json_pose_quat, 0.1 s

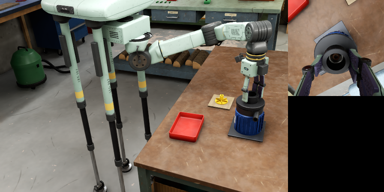R 793 -38 164, 0 0 -100, 35 94 0, 53. Base. Camera 1107 -1028 752, -56 66 -50, 79 61 -8
{"arm": {"position": [0.793, -0.038, 0.164], "rotation": [0.002, 0.179, 0.984, 0.001], "gripper": 0.053}, "base": [0.000, 0.000, 0.000]}

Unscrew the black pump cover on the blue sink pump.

{"arm": {"rotation": [0.002, 0.036, 0.999, 0.001], "gripper": 0.044}}
